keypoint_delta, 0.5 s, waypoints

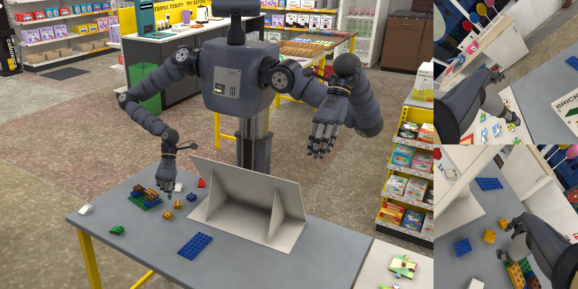R -201 840 1238, -1 100 1, -10 1 -99, 31, tips 15 15 124, 15 78 126, 7 44 74, -10 40 66, -21 40 59. L 276 464 907, 0 100 0, 56 0 83, 96, tips 15 12 123, 21 -106 124, 4 -106 125, -13 -107 122, -28 -104 102. Base. Camera 907, -1 45 89, 100 2 0

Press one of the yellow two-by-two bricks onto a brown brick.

R521520490495500493513499501t500500500i501500500m500500500r500500499l499500500 L500500500 B500500500
